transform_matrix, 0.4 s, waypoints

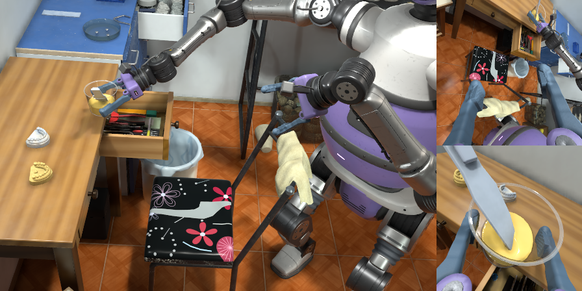R 596 -623 214, 86 -33 -40, -36 -93 0, 86. L 503 -78 470, 11 -70 -70, -26 -70 66, 80. Camera 1267 426 1155, -57 -49 -67, -70 71 8
right matrix: 0.370 -0.363 0.855 0.596 -0.144 -0.932 -0.333 -0.623 0.918 0.000 -0.397 0.214; gripper: 0.086
left matrix: 0.960 -0.259 0.108 0.503 -0.111 -0.703 -0.702 -0.078 0.257 0.662 -0.704 0.470; gripper: 0.080

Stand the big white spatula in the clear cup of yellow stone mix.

right matrix: 0.341 -0.506 0.793 0.608 -0.202 -0.863 -0.463 -0.715 0.918 -0.003 -0.396 0.187; gripper: 0.077
left matrix: 0.960 -0.259 0.107 0.503 -0.111 -0.703 -0.702 -0.077 0.257 0.662 -0.704 0.470
